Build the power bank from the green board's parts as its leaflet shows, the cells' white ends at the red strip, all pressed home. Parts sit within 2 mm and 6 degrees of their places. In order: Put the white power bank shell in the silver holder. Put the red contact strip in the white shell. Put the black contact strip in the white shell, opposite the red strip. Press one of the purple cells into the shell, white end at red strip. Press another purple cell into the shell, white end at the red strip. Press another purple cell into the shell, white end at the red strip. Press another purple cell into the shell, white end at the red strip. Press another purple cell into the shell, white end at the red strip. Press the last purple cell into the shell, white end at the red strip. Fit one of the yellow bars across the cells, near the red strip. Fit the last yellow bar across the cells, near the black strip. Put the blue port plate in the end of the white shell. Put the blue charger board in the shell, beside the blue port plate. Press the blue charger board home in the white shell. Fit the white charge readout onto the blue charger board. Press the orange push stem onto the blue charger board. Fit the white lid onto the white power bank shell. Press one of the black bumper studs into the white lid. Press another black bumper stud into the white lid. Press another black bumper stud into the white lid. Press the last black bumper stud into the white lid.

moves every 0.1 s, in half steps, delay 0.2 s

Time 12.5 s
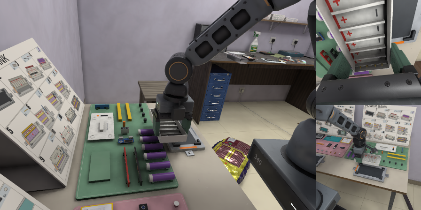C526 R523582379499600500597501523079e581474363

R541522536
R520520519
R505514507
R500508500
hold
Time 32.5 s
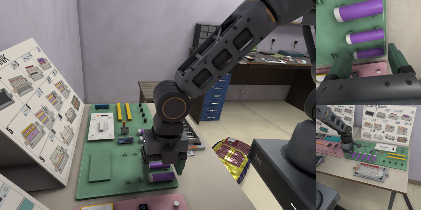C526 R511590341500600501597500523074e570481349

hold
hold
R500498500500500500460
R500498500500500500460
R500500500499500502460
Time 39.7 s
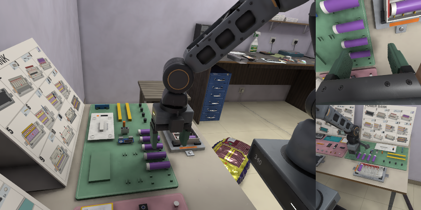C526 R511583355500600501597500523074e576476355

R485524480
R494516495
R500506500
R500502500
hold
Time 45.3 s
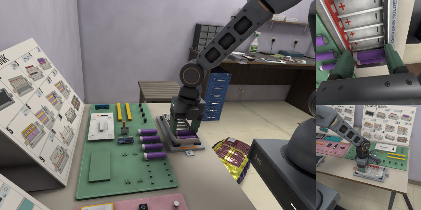C526 R530587387500600500597501523069e582474368

hold
hold
R500500500500500500477
hold
hold
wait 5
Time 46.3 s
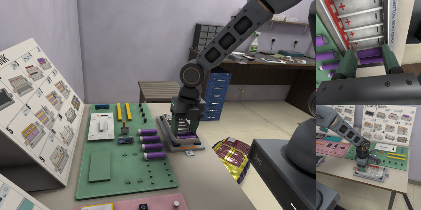C526 R530587387500600500597501523046e582474368

hold
R500502500
R500506500
R500510500
R500512500
R500514500
R500516500
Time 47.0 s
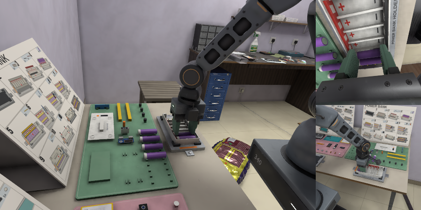C526 R530588387500600500597500523046e581474368

hold
hold
R500502500
R498488499
R487470487
R475458474502500501528
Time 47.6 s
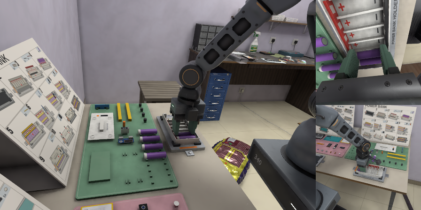C526 R529586386500600500597500523046e582474368

R463470460
R454486449
R450498444
R449504443
R449508446
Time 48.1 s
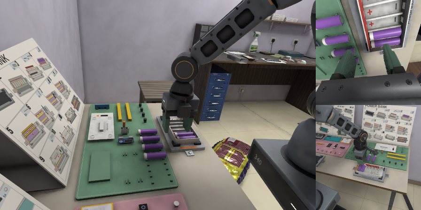C526 R518581373500600501597500523071e580474362

R452512448
R460520454
R469526465
R484522482
R494514495
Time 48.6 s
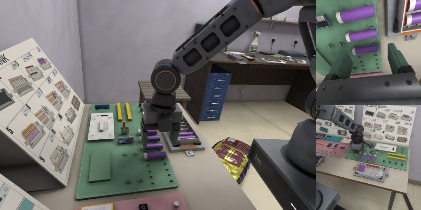C526 R507586361500600500597500523074e571480358

R500506500
hold
R500500500
hold
hold
hold
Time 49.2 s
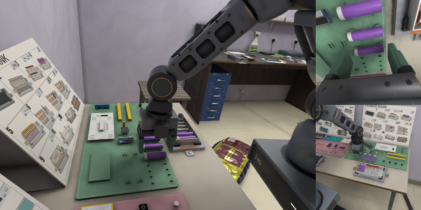C526 R506587361499600500597501523074e569481358

R500506500
R499510502
R499512502
R502514501
R500512500
R500508500
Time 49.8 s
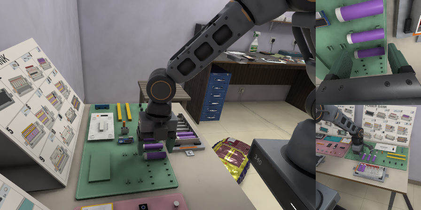C526 R506590361499600500597501523074e568482358

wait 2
R500500500500500500460
R500500500500500500460
R500500500500500500460
hold
R500500500500500500460
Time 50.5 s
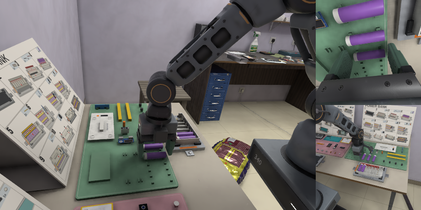C526 R506591361499600500597501523069e567482358

R500500500500500500490
R500500500500500500490
R500500500500500500490
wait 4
R500486500
R503472503
R512460517
R523454535
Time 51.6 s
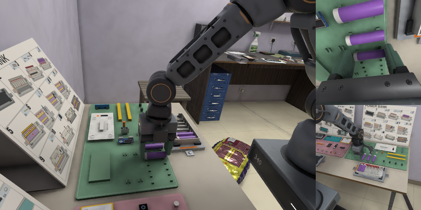C526 R506589361499600500597501523064e569481358

R535460549
R542472560
R545484565
R547492566
R548498565
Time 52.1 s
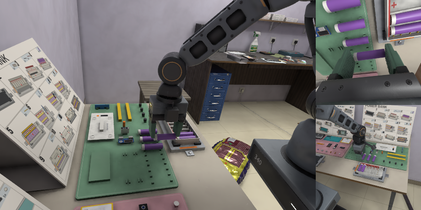C526 R516579375499600500597501523064e580474363

R546504563
R540512556
R531516544
R517516524
R504512508
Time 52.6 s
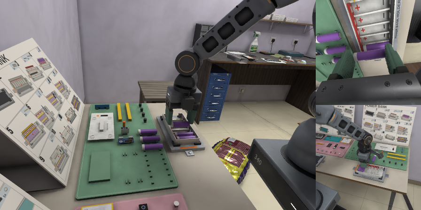C526 R527580390499600500597501523064e585473368

R500508500
hold
hold
hold
hold
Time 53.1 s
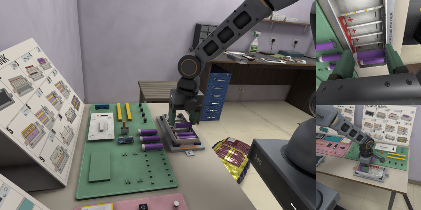C526 R528583392499600500597500523064e584473369

R500504500
R500512500
R500516500
R500516500
R500512500
R500510500500500500510
R500504500500500500505
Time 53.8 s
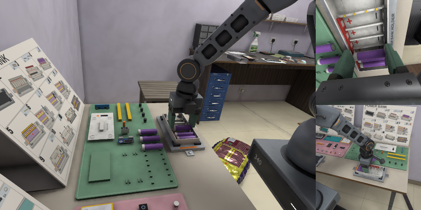C526 R528586392499600500597500523064e582475370

hold
hold
hold
hold
hold
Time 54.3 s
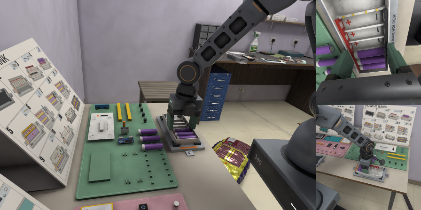C526 R528587392499600500597500523069e581475370

hold
R500500500500500500477
hold
hold
hold
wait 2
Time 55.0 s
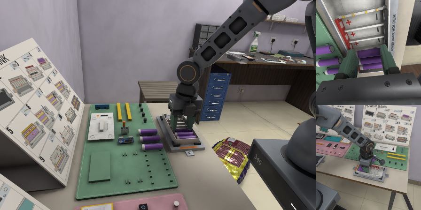C526 R528587392499600500597500523046e581475370

R500502500
R500504500
R500506500
R500508500
R502512501
R500514500
R500516500
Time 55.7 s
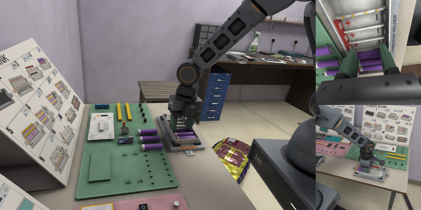C526 R528588392499600500597500523046e580475370

hold
hold
R500504500
R498488499
R487470487500500500500
R472460474500500500528
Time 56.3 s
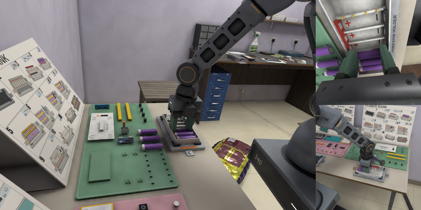C526 R528587392500600500597500523046e581475370

R449472456
R428488439
R422502434
R430512438
R444522449
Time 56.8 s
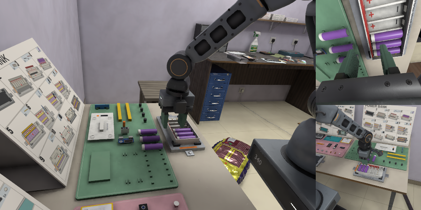C526 R515581381500600500597500523049e576477364

R461526466
R480522484
R494516495
hold
hold
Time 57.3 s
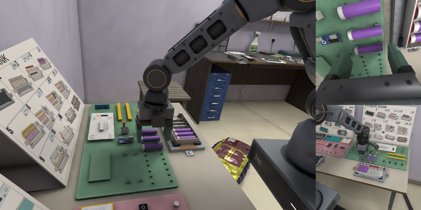C526 R504587371500600500597500523074e568482362

hold
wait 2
R499506502
R499510502
R500514500
R500514500
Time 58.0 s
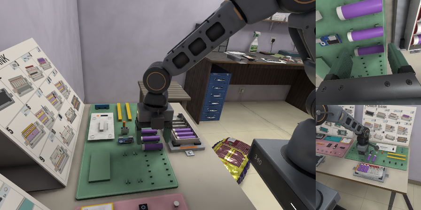C526 R504588371500600500597500523074e567483362

R500510500
R500506500
hold
R500502500
R500502500500500500460
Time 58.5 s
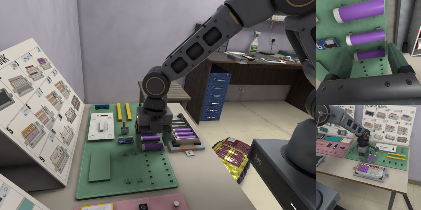C526 R504591371500600500597500523074e566484362

R500500500500500500460
R500500500500500500460
hold
R500500500500500500460
R500500500500500500490
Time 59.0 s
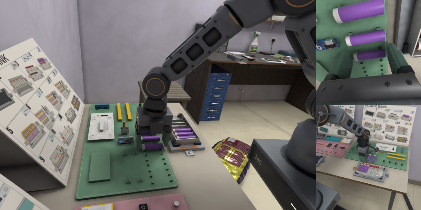C526 R504591371500600500597500523065e566484362

R500500500500500500490
R500500500500500500490
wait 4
R502486501
R503472503
R513458516
R526454531
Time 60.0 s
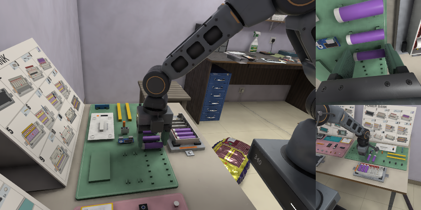C526 R504588371500600500597500523064e567483362

R537462543
R544476551
R547486553
R547490553
R547496553
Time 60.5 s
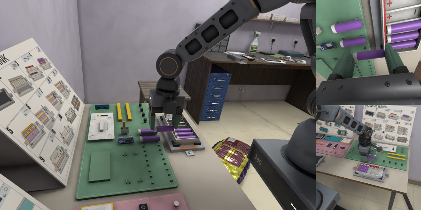C526 R515580383499600500597501523064e578476366

R547502553
R543510548
R534516538
R516514521
R506512508
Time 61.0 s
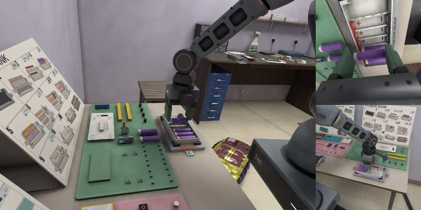C526 R527581397500600500597500523064e583474371

R502508501
hold
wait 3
R500506500
R500512500
R500516500
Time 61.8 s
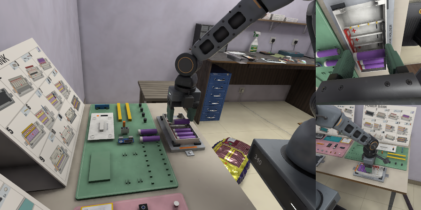C526 R527583397500600500597500523064e582475371

R500516500
R500512500
R500508500500500500510
R500504500500500500505
hold
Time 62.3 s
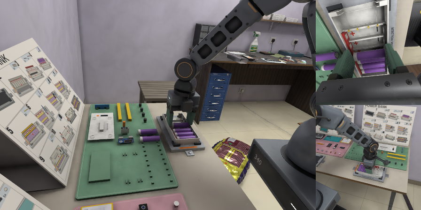C526 R527587398500600500597500523064e580476373

hold
hold
hold
hold
hold
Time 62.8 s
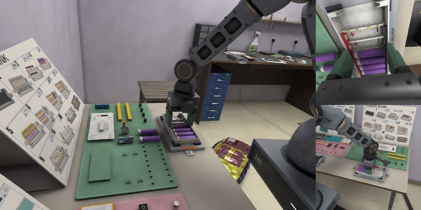C526 R527587398500600500597500523069e580476373

R500500500500500500477
hold
hold
hold
hold
hold
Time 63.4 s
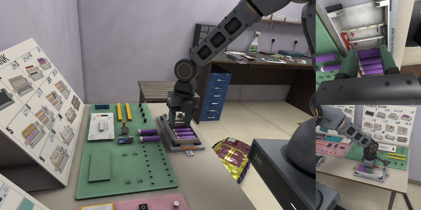C526 R527587397500600500597500523046e580476373

hold
R500502500
R500506500
R500510500
R500512500
R500514500
R500516500
hold
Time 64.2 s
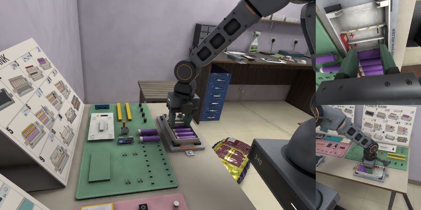C526 R527588397500600500597500523046e579477373

hold
R500504500
R497490497
R485470490
R468458479500500500528
R447472464
R430490453
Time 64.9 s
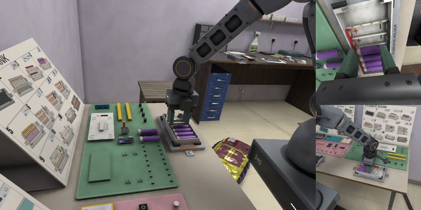C526 R522582394500600500597500522046e581475371

R424504448
R427512451
R439520461
R457526473
R479522485
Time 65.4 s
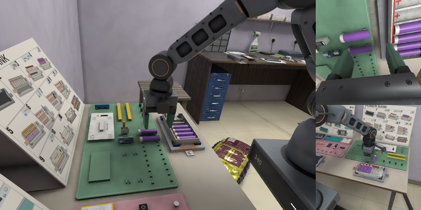C526 R503585382501600500597499523074e569482367

R494514495
R500506500
hold
hold
hold
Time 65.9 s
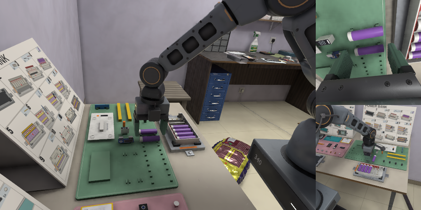C526 R502587380500600500597500523074e566484366

hold
R500506500
R500510500
R500514500
R500514500
R500510500
R500506500
